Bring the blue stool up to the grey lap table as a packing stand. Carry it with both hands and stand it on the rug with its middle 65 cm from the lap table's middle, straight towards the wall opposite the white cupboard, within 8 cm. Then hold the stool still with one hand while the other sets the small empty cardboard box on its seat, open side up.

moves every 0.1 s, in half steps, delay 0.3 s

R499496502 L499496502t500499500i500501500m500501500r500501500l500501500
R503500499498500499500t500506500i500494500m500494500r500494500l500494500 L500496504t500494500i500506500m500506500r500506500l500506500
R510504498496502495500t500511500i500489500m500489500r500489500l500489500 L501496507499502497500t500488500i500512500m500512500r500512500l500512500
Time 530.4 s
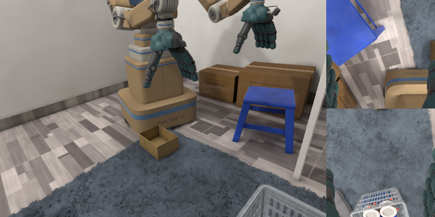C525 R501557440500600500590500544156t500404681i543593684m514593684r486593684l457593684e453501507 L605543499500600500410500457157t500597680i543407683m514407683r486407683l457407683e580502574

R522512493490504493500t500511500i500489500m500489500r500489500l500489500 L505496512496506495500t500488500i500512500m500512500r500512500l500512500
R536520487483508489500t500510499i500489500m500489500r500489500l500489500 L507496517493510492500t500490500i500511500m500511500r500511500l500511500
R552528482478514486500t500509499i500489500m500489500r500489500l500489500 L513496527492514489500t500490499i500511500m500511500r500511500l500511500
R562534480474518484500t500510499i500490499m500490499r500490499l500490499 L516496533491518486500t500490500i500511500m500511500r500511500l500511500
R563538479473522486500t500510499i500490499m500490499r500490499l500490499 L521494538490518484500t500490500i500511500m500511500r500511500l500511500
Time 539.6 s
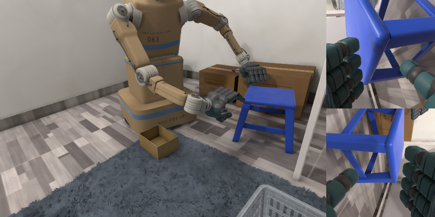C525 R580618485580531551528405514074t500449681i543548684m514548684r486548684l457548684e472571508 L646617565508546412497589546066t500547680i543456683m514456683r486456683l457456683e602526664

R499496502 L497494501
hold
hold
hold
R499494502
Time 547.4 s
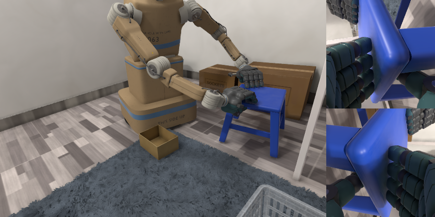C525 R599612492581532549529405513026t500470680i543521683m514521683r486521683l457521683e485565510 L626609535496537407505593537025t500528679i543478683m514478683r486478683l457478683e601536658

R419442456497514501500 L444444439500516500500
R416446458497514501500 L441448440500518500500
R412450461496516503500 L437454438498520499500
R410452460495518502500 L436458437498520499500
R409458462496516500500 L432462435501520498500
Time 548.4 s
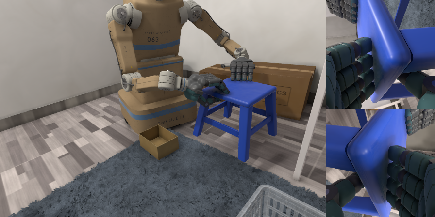C525 R554587468591536521535407507025t500470680i543521683m514521683r486521683l457521683e444583518 L593587501466533412512594531025t500528679i543478682m514478682r486478682l457478682e603553641

R404474464497516501500 L419478435501518498500
R401476464497516501500 L416480436502518496500
R401480464497516501500 L413482437504518497500
R401484464497516501500 L412486436504518497500
R401490464498516499500 L412490436502520496500
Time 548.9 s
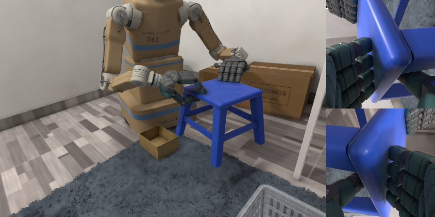C525 R527581458593537505537407501025t500470680i543521683m514521683r486521683l457521683e413578515 L571582484452533419516594529025t500528679i543478682m514478682r486478682l457478682e591573618

R400494466498516499500 L410494435502520496500
R401498469497518501500 L409498437502520496500
R402502472497518501500 L408504439500520496500
R404508472496518500500 L410510439500520496500
R405514475496520500500 L409516441503520495500
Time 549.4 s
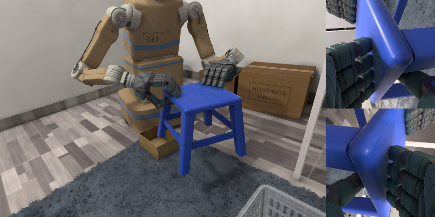C525 R499580449593536490536407495025t500471679i543521683m514521683r486521683l457521683e380560515 L547581467439535429522594527025t500529679i543478682m514478682r486478682l457478682e571584590

R407522479498520499500 L411522442503520495500
R409528480498520499500 L410528444500522496500
R410534482497520501500 L411536447500522496500
R413538486497520501500 L411542449500522496500
R417544491496520500500 L414548453500522496500
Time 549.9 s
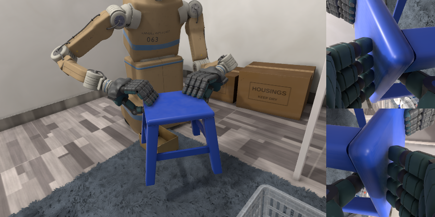C525 R473586443590535472533406488025t500471679i543521683m514521683r486521683l457521683e361540521 L524587451427537442528593523025t500529679i543479682m514479682r486479682l457479682e554582567

R418550493496520500500 L414554457501520494500
R421554495496520503500 L415560460501520494500
R426558495496518503500 L417562464500518496500
R435554495497514501500 L427558471500516496500
R445548496497510501500 L437552478501512494500
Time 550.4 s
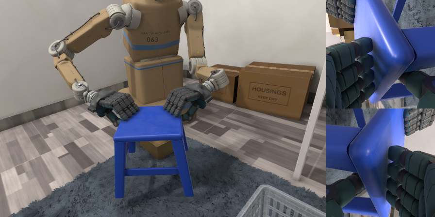C525 R450601440583534455529406483024t500471679i543521683m514521683r486521683l457521683e357537532 L501601438418538458534592518025t500529680i543479682m514479682r486479682l457479682e546572548

R460534495498508504500 L453540487499508493500
R472524497498504504500 L467530494500504496500
R484512496498502504500 L478520500500502496500
R490508497t500525491i500488496m500488496 L486514502
R495502497 L490506502
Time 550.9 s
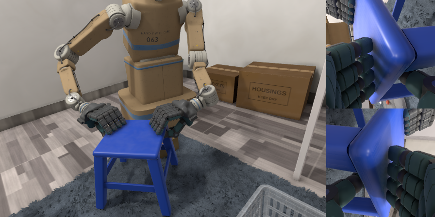C525 R436613439578533447527406480024t500471679i543521683m514521683r486521683l457521683e359544538 L487613432414539467536592515025t500530680i543479682m514479682r486479682l457479682e543559533

R497500496499500502500 L494504503t500477492i500508498m500508498r500508498l500508498
L496502503
R502498496499500502500
hold
hold
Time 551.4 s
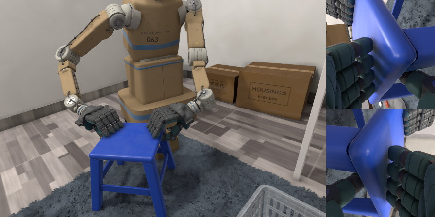C525 R434615439578533446527406481024t500471679i543521683m514521683r486521683l457521683e360545539 L485615431414539467536592514026t500530680i543479682m514479682r486479682l457479682e542557530

L498500504499500497500t500481493i500506498m500506498r500506498l500506498
Lt500493498i500502499m500502499r500502499l500502499
Lt500501500i500499500m500499500r500499500l500499500
Lt500501500i500499500m500499500r500499500l500499500
Lt500501500i500498500m500498500r500498500l500498500
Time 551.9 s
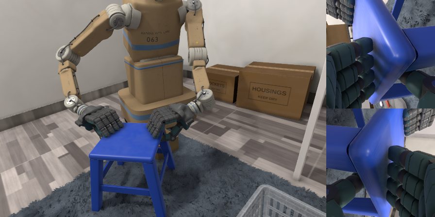C525 R434615439577533446527405481024t500471679i543521683m514521683r486521683l457521683e360545539 L484615431414538467536592513026t500530680i543479682m514479682r486479682l457479682e543556529

Lt500502500i500497500m500497500r500497500l500497500
Lt500505499i500493500m500493500r500493500l500493500
Lt500510500i500486501m500486501r500486501l500488501
R498496499 Lt500507500i500486501m500487501r500489501
Li500492501m500492501l500493501
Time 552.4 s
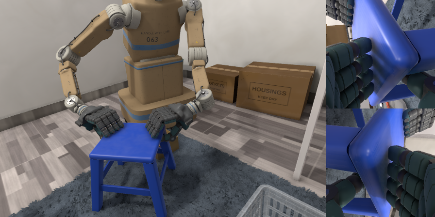C525 R434615439578532446527405481024t500471679i543521683m514521683r486521683l457521683e360545539 L484616431414539467537592513034t500534680i543474682m514474682r486474682l457474682e542556529

Lm500497501
hold
hold
hold
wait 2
L501494507
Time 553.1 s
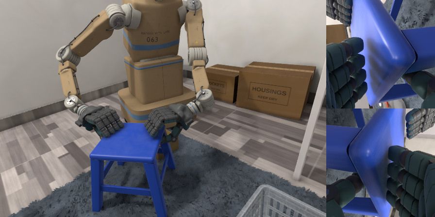C525 R434615439578532446527405482024t500471679i543521683m514521683r486521683l457521683e360545539 L484616431415540467537592513052t500540680i543463683m514463683r486463683l457463683e542556529

L505494507
L513494509
L528492515500500500500
L540492519
R496494498 L542480519499498502500
R491490495501502503500 L538464518498498504500
R483486489501504503500 L523454512497496505500
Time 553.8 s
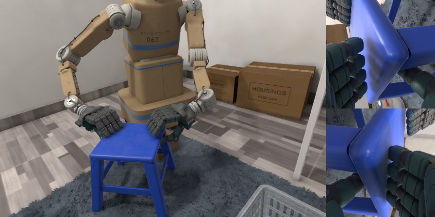C525 R434615439578532446527405482024t500471679i543521683m514521683r486521683l457521683e360545539 L489616433415540467538592514052t500540680i543463683m514463683r486463683l457463683e545560533

R473482483502506501500 L506450505496496507500
R462486478502508501500 L495458504498498508500
R455492474501510503500 L496472503
R454496472499510502500 L497486501
R454496472500512500500 L499492502
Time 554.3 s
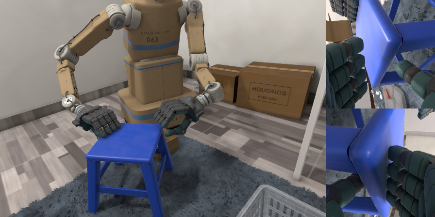C525 R429614435576533444526406480024t500471679i543521683m514521683r486521683l457521683e359542536 L495607436414537463534593513052t500540680i543463683m514463683r486463683l457463683e546567541

R459494474500510500500
R466494478501508503500
R474496484501508503500t500524492r500488496l500488496
R482500491
R489500494501506503500
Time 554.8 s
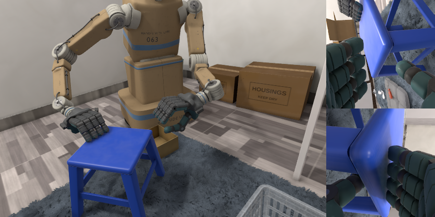C525 R417614428572532439524405479024t500471679i543521683m514521683r486521683l457521683e358540533 L495605436414535464533594513052t500540680i543463683m514463683r486463683l457463683e545567541

R495498497 L499496502500498500500
R497496501
hold
R499496502
hold
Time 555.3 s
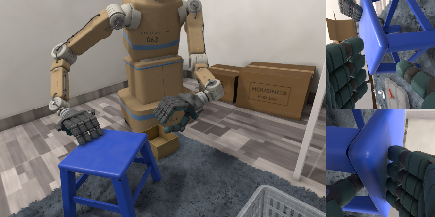C525 R414614425570533436524406478024t500470680i543520683m514520683r486520683l457520683e359541533 L495605436414535463533594514052t500540680i543463683m514463683r486463683l457463683e545568542

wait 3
L504496502
hold
L501496503
hold
hold
Lt500497501i500501501m500501501r500501501l500501501
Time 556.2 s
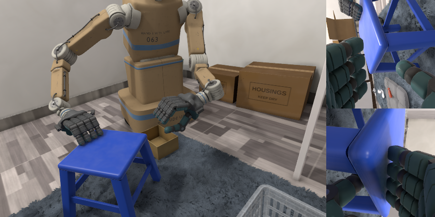C525 R414615425570533436524406478024t500470680i543520683m514520683r486520683l457520683e359541533 L495605436414535463533594514052t500540680i543463683m514463683r486463683l457463683e545568542

Lt500480504i500505504m500505504r500505504l500505504
Lt500453502i500513510m500513510r500513510l500513510
Lt500430491i500518511m500518511r500518511l500518511
Lt500426478i500518507m500518507r500518507l500518507
Li500511502m500511502r500511502l500511502
Li500506500m500506500r500506500l500506500
Lt500470481m500505500r500505500
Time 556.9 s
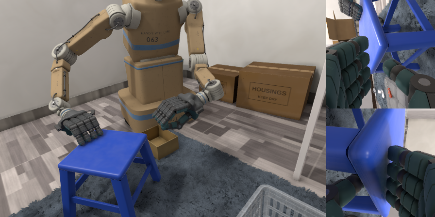C525 R414615425570533436524406478024t500470680i543520683m514520683r486520683l457520683e359541533 L495605436414535463533594514000t500497684i543476695m514476695r486476695l457476695e545568542

Lt500472481m500505500r500505500
Rt500514496i500494498m500494498r500494498l500494498 L497496501t500475482i500513499m500506500r500506500l500513499
Rt500501500i500499500m500499500r500499500l500499500 L493498501499500502500i500515498m500506500r500506500l500515498
Rt500499500i500501500m500501500r500501500l500501500 L482502500t500474481m500505500r500505500
R502494501500500500500t500499500i500502500m500502500r500502500l500502500 L471506496498498504500t500474480i500514498m500506500r500506500l500514498
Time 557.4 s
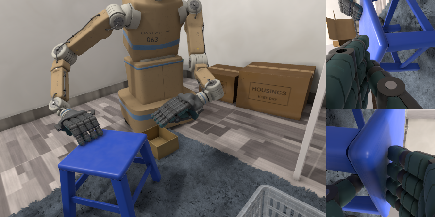C525 R414615425570533436524406478024t500470680i543520683m514520683r486520683l457520683e359541533 L495605436414535463533594514000t500483682i543470697m514470697r486470697l457470697e545568542

Rt500499500i500503500m500503500r500503500l500503500 L458510494497496505500t500473479m500505500r500505500
Rt500499499i500503500m500503500r500503500l500503500 L450518492497496505500t500472478m500508499r500508499
Rt500493499i500511500m500511500r500511500l500511500 L451520490497496505500t500474479m500513498r500513498
R499494502t500488499i500513500m500513500r500513500l500513500 L461520493t500473478i500514498m500511499r500511499l500513498
R495494506t500487500i500511500m500511500r500511500l500511500 L472520497t500473478
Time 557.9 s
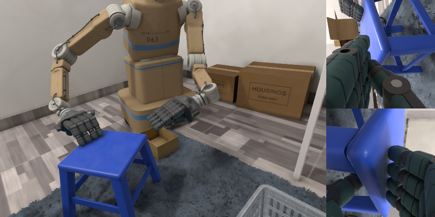C525 R414615425570533436524406478030t500467680i543523683m514523683r486523683l457523683e359541532 L487608434414532461529595513000t500484682i543472698m514472698r486472698l457472698e541566540

R489494512t500494500 L483514498i500512498m500509499r500509499l500512498
R476496524t500500501 L491510500t500471476m500513498r500513498
R459496540t500504500i500501500m500501500r500501500l500501500 L494510503500500500500t500474479m500512498r500512498
R446496551 L495512504t500475479m500511498r500511498
R438496558501496503500 L495512504m500510499r500510499
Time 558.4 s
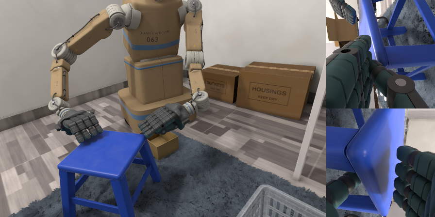C525 R412614427570533436524406478055t500456680i543536683m514536683r486536683l457536683e358539534 L479614431413529459527596512000t500486681i543474697m514474697r486474697l457474697e539561534

R445494553499490506500 Lt500474478m500512498r500512498
R466490539499478511500t500501500 Lt500471475
R491484529500470513500 Lt500469473m500510499r500510499
R507480533501466516500 Lt500474478m500511499r500511499
R522478541499464515500 Lt500475479
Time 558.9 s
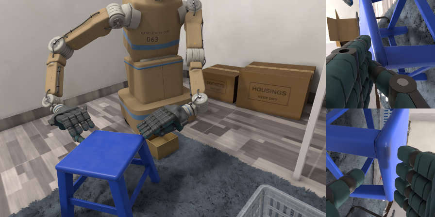C525 R398614440571536440529407479052t500459680i543537683m514537683r486537683l457537683e353531538 L478615431413528459526596511000t500485679i543474697m514474697r486474697l457474697e539558531

R536478544498464512500 Lt500476480m500509499r500509499
R547484545499464511500 L500504509
R556488545502464510500
R562496546502464510500
R565502548501464512500
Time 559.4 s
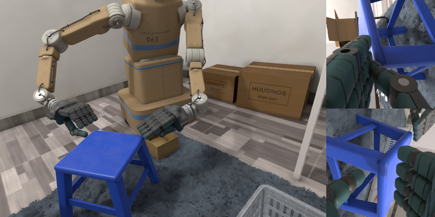C525 R403611450582545464546411492051t500459680i543537683m514537683r486537683l457537683e351521532 L478615431413528459526596511000t500485679i543474697m514474697r486474697l457474697e539558531

R570510548501466512500
R575516546502466513500
R581524544502466514500
R586532543499468515500
R587538541496470516500
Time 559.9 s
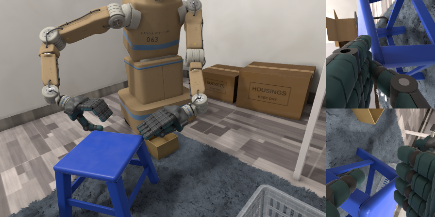C525 R421613464584554492555417507051t500459680i543537683m514537683r486537683l457537683e352522529 L478615431413529459526596512000t500485679i543474697m514474697r486474697l457474697e539558532

R587542536496472516500
R587544532495474518500
R587546532493474521500
R583544532494476524500
R571542528493476526500
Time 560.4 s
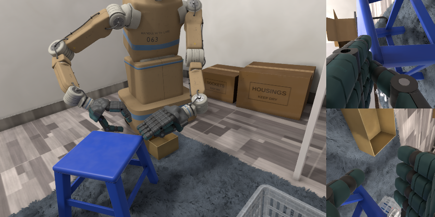C525 R444625475574565513561425526051t500459680i543537683m514537683r486537683l457537683e361545531 L478616431413529459526596512000t500486679i543474697m514474697r486474697l457474697e539558532

R556540522491476529500
R539536516493478530500
R527530509494480529500
R515526506496482525500
R507522504499484520500
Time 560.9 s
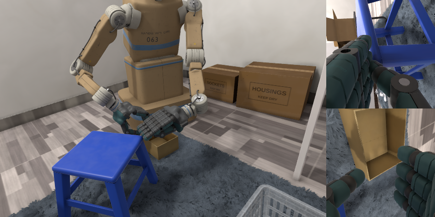C525 R463637482553582522569443545051t500459680i543537683m514537683r486537683l457537683e383569534 L478616431413529459526596512000t500486679i543474697m514474697r486474697l457475697e539558532

R504516502500490513500
R502508501499494506500
hold
Lm500508499r500508499
Lt500473480
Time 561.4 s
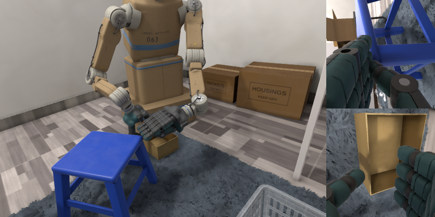C525 R466644483534590527571457555051t500459680i543537683m514537683r486537683l457537683e397577534 L478616431413529459527596512000t500486679i543475697m514475697r486475697l457475697e539558532

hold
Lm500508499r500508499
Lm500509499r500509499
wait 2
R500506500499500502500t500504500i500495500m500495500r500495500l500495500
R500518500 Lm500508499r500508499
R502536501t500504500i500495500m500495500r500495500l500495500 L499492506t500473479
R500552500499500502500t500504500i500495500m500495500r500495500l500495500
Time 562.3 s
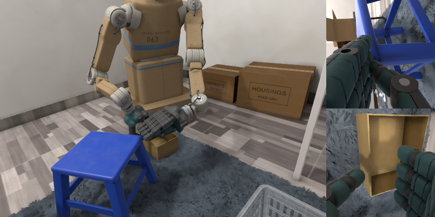C525 R466645483534590527571457556051t500460680i543537683m514537683r486537683l457537683e397578534 L478616431413529459527596512000t500487680i543475697m514475697r486475697l457475697e539558532

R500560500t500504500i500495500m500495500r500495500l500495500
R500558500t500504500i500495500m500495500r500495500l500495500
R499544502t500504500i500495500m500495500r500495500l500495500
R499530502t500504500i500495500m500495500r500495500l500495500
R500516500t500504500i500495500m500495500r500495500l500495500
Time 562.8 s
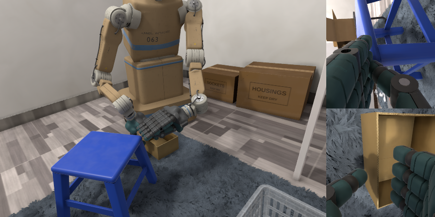C525 R466658483533591527571458556038t500465680i543529683m514529683r486529683l457529683e404581535 L478616431413529459527596512000t500487680i543475697m514475697r486475697l457475697e539558532

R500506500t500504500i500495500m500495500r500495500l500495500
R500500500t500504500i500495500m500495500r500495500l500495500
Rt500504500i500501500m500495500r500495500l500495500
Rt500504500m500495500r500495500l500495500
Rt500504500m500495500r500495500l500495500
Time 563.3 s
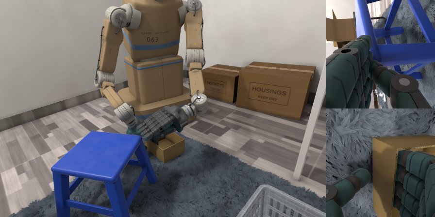C525 R466665483533591527571458556026t500470680i543522683m514522683r486522683l457522683e406582535 L478616431413529459527596512000t500487680i543475697m514475697r486475697l457475697e539558532

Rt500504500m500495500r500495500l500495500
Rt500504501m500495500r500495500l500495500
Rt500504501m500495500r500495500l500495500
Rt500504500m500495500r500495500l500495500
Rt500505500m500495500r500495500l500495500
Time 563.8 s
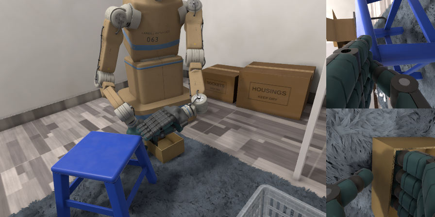C525 R466665483533591526571458556017t500475680i543518684m514518684r486518684l457518684e406582535 L478616431413529459527596512000t500487680i543475697m514475697r486475697l457475697e539558532

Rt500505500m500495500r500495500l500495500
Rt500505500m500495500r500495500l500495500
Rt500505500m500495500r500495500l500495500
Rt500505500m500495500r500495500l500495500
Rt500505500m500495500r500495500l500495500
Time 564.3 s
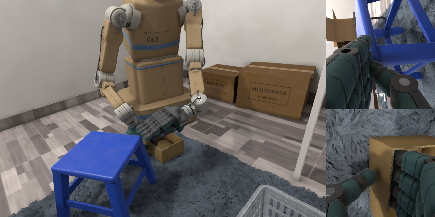C525 R466665483533591526571458556009t500480680i543515684m514515684r486515684l457515684e406582535 L478616431413529459527596512000t500487680i543475697m514475697r486475697l457475697e539558532

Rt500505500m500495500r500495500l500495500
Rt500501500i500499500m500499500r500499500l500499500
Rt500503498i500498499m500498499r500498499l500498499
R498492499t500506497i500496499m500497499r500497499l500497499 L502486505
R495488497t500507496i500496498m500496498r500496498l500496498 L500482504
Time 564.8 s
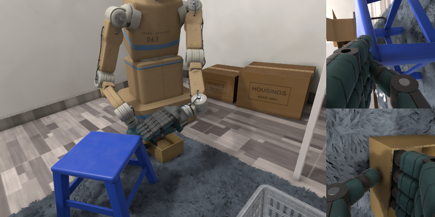C525 R466665483533591526571458556002t500486681i543514684m514514684r486514684l457514684e406582535 L478616431413529459527596512000t500487680i543475697m514475697r486475697l457475697e539558532

R490476493500498500500i500496499 L496480507500502500500t500473480
R487462486500496500500 L493484510500504500500
R480440478500492500500t500506498m500497499r500497499l500497499 L494488512499506502500
R470420471500490500500 L494492512499506502500
R466408466500490500500 L497498510
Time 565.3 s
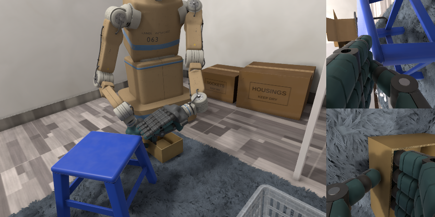C525 R465662482532591527571458557000t500487679i543512683m514512683r486512683l457512683e403580534 L477614431413530460527595512000t500487680i543475697m514475697r486475697l457475697e538560533

R464404465501488498500 L498502508
R462400465501488498500 L499504506
R461400466500488500500 L500502504
R464400465500490500500 L502500505
R462402464503490499500
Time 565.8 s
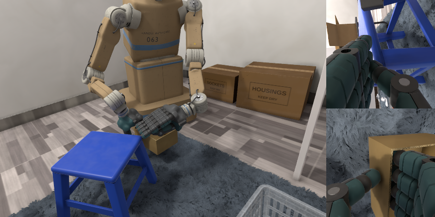C525 R456640474530591529565458564000t500486680i543512683m514512683r486512683l457512683e388569521 L476615433412529463526596511000t500487680i543475697m514475697r486475697l457475697e539557530

R463402463503490499500 Lr500508499
R464402461500492500500 L501498507501500498500m500508499
R463402458500494500500
R461404453 Li500509499
R462406444499502497500 Li500510498r500508499
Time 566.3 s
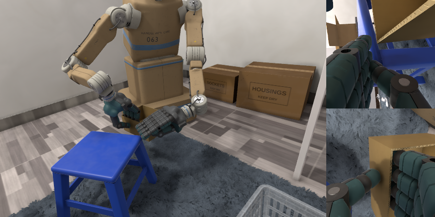C525 R446614464527591532559458569000t500487680i543512683m514512683r486512683l457512683e375548506 L476616432411528463526596510000t500486680i543475697m514475697r486475697l457475697e539554528

R461410437499508497500i500493497 Li500512498m500507499r500507499
R459420431498514499500 Li500514498m500508499r500508499l500511498
R456430425498520499500 Li500516497
R454446420496528498500 Li500518497
R456460421498534499500 Li500516497l500511498
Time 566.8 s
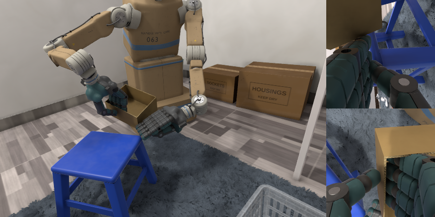C525 R435591451526591533558458569000t500487679i543513683m514513683r486513683l457513683e369525495 L476616432412528463526596511000t500486679i543474697m514474697r486474697l457474697e539553527

R459476427498538499500 Li500513498m500508499r500508499
R466488435498538499500 Li500512498l500511498
R471498442499538502500
R475504449499538502500 Lt500474480i500512498
R477508454497538501500
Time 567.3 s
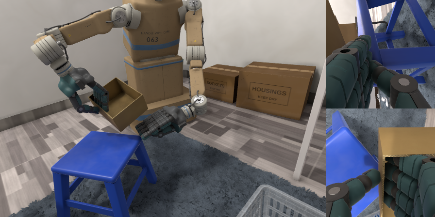C525 R424581430535590524575457551000t500487679i543512683m514512683r486512683l457512683e370518491 L476616432412528463526596510000t500486679i543474697m514474697r486474697l457474697e539553527

R480510456497538501500 Li500512498
R483510459497538501500
R486512461498538499500
R487512464500538500500
R490512463499536502500
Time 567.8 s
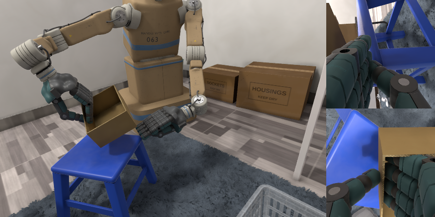C525 R418583415541591511588458522000t500487679i543512683m514512683r486512683l457512683e372520489 L476616432412528463526596510000t500485679i543474697m514474697r486474697l457474697e539553527

R492510467497532501500
R493508474498528499500
R496502482498520499500 L502496513
R498500490497512501500
hold
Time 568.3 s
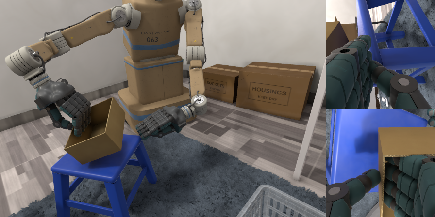C525 R415587405542591497590458492000t500487679i543512683m514512683r486512683l457512683e374523489 L476616432412528463526596510000t500485679i543474697m514474697r486474697l457474697e539553527

R499496502t500502499i500497499r500499500
hold
hold
R501494507498500504500t500503499l500498499 L502496510
R501494512494502511500
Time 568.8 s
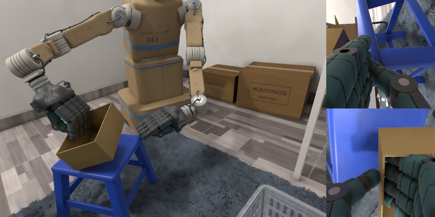C525 R415588402541591494590458485000t500487680i543512683m514512683r486512683l457512683e374523489 L476616432412528463526596510000t500485679i543474697m514474697r486474697l457474697e539555528

R501496519492504520500
R502496526489506526500
R503496529487506529500
R502496530486504531500t500505498
R503500533489504530500i500497499m500497499r500499500
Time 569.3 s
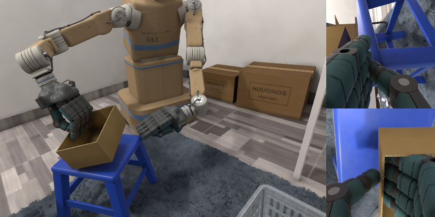C525 R415589406528595488594470485000t500487680i543512683m514512683r486512683l457512683e369519493 L476616432411528463526596510000t500485679i543474697m514474697r486474697l457474697e539554528

R502504535491504527500t500506498l500497499
R501514528494502515500t500504499l500498499
R498526521
R498528512t500503499m500498499
R500520504
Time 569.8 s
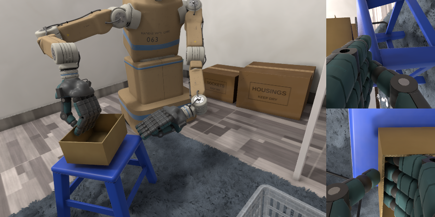C525 R415591413503597477598493483000t500487680i543512683m514512683r486512683l457512683e366517496 L476616432412528463526596510000t500485679i543474697m514474697r486474697l457474697e539554528

R499510502
R499504502
hold
Rt500505498m500497499
Rl500497499
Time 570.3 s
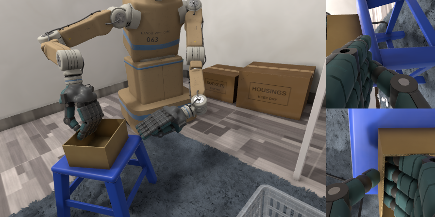C525 R416596414504597478598492483000t500487680i543512683m514512683r486512683l457512683e366522498 L476616432412528463526596510000t500485679i543474697m514474697r486474697l457474697e539554528

hold
Rt500504499l500498499
Rt500501500i500499500m500499500l500499500
Rt500499500i500501500m500501500r500501500l500501500
Rt500498500i500502500m500502500r500502500l500502500
Rt500498500i500502500m500502500r500502500l500502500
Rt500497500i500503500m500503500r500503500l500503500
Rt500493500i500506500m500506500r500506500l500506500
Rt500488500i500512500m500511500r500511500l500511500
